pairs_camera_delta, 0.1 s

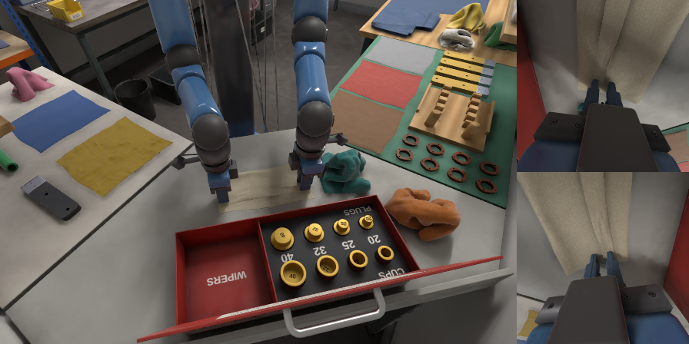R -95 61 740, 2 64 77, 19 75 -63, 17. L 125 29 762, 2 64 77, -19 -75 63, 17. Base. Camera 625, -2 -64 -77

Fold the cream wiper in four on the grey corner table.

R: position x=+0 y=+0 z=+0 rotation rx=-1.0 ry=+0.3 rz=-0.2 | L: position x=+0 y=+0 z=+0 rotation rx=-1.4 ry=+0.6 rz=-0.4 | base forward=+0 left=+0 turn_left=+0.0
